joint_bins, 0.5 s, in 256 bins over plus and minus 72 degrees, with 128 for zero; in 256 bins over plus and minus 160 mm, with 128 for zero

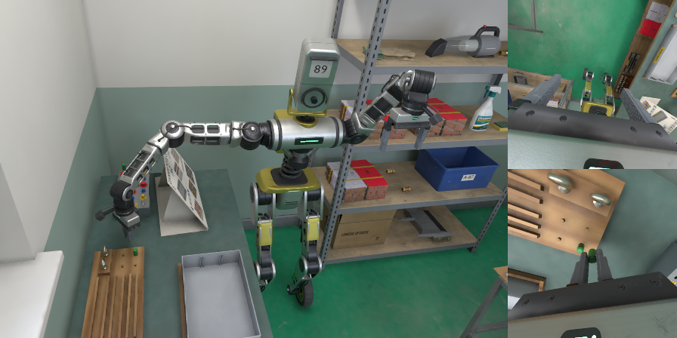R joints 57 98 -85 63 107 -68 18, 231 -702 88, 0 0 -100, -83 -55 0, 15. L joints 152 13 -134 55 -30 110 -152, 437 160 546, 0 0 -100, 0 -100 0, 110. Torso joints 434. Base. Camera 1326 -537 1109, -80 21 -56, 21 97 7

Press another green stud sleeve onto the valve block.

135 152 112 132 139 130 94 1 128 128 128 128 128 128 128 255 128 128 128 128
